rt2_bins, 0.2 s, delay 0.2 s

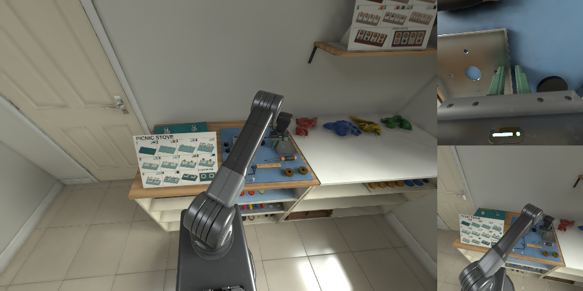R 569 -473 26, 0 0 -100, 5 100 0, 18. Base. Head -6 46. Camera -87 -11 758, 69 -7 -72, -11 -99 0

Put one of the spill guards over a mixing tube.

0 128 128 128 128 128 128 255 128 128 128 128 128
